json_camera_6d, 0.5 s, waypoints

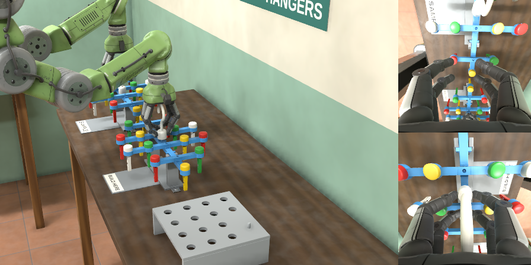R -116 -9 1528, 0 91 41, -92 16 -35, 22, tips 19 -18 146, 18 20 146, -18 6 142, -18 -6 142. L -266 -190 1750, 1 91 41, 92 -17 35, 40, tips 18 28 147, 18 -28 147, -18 -28 147, -18 28 147. Base. Camera 1584, 0 -91 -41
{"right": {"position": [-0.116, -0.009, 1.528], "rotation": [0.388, 0.378, -0.840, -0.922, 0.158, -0.355], "gripper": 0.022, "thumb": [0.019, -0.018, 0.146], "index": [0.018, 0.020, 0.146], "middle": [-0.018, 0.006, 0.142], "ring": [-0.018, -0.006, 0.142]}, "left": {"position": [-0.266, -0.190, 1.750], "rotation": [-0.385, -0.379, 0.841, 0.923, -0.165, 0.348], "gripper": 0.040, "thumb": [0.018, 0.028, 0.147], "index": [0.018, -0.028, 0.147], "middle": [-0.018, -0.028, 0.147], "ring": [-0.018, 0.028, 0.147]}, "base": [0.000, 0.000, 0.000]}

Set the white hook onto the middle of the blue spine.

{"right": {"position": [-0.111, -0.007, 1.529], "rotation": [0.111, 0.408, -0.906, -0.994, 0.045, -0.101], "gripper": 0.007, "thumb": [0.019, -0.002, 0.140], "index": [0.018, -0.003, 0.138], "middle": [-0.018, -0.002, 0.138], "ring": [-0.018, 0.002, 0.138]}, "left": {"position": [-0.266, -0.190, 1.750], "rotation": [-0.385, -0.380, 0.841, 0.923, -0.165, 0.348], "gripper": 0.039, "thumb": [0.018, 0.028, 0.147], "index": [0.018, -0.028, 0.147], "middle": [-0.018, -0.028, 0.147], "ring": [-0.018, 0.028, 0.147]}, "base": [0.000, 0.000, 0.000]}
